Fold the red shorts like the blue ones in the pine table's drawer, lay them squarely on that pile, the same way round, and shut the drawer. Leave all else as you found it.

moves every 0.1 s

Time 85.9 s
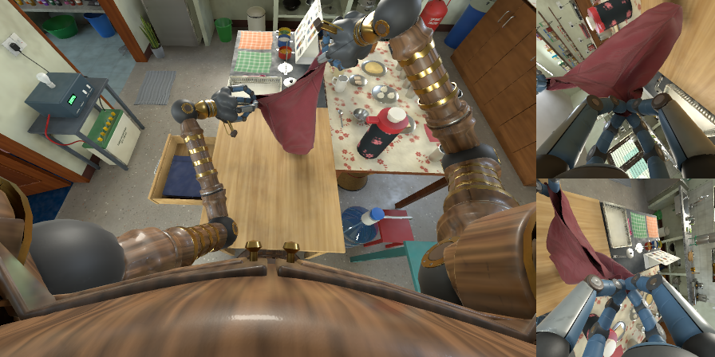C564 R547607416481570568584475549005t500490675i512497676m503515674r490500675e627615313 L480650409575537555489589456008t500515675i511501673m500487674r487500674e457671282

R499503498500502501500 L484482504501500509500
R498503499500502501500 L485482504501500509500
R498503499500503501500 L487481504502500509500
R498502498500502501500 L487481505502500509500
R498502499500502501500 L488482505501500509500
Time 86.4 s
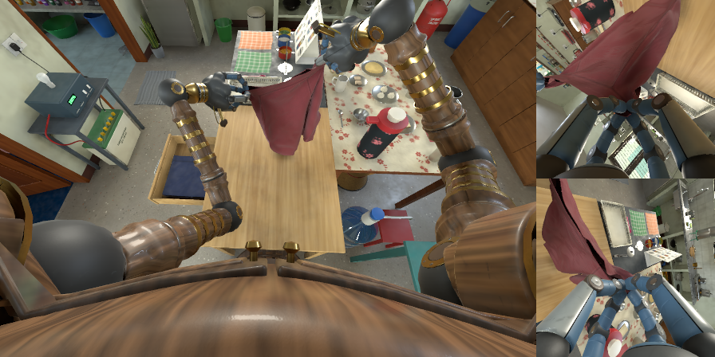C564 R546609416482570569586477546005t500490675i512497676m503515674r490500675e626617313 L473641412568548556473587458008t500515675i511501673m500487674r487500674e460665294

R499502499500502501500 L489482504501500510500
R499502499500502501500 L490481504501499510500
R499502498500502501500 L491481504501499510500e507486521
R498502498500502500500 L492482504501499510500e507486520
R498502499500502500500 L493482503501500510500e504487519
